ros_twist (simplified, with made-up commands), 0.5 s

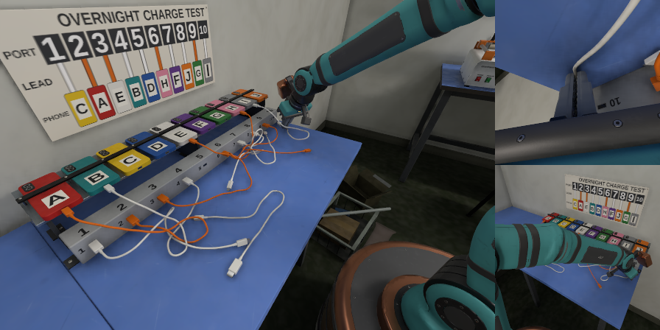R 421 -566 16, 24 -43 -87, 87 50 0, 3. Camera 526 227 403, 4 -80 -59, -100 -4 -2

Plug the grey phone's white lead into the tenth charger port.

twist: {linear: {x: -0.007, y: -0.003, z: -0.001}, angular: {x: 0.05, y: 0.05, z: 0.50}}
gripper: {position: 0.000}
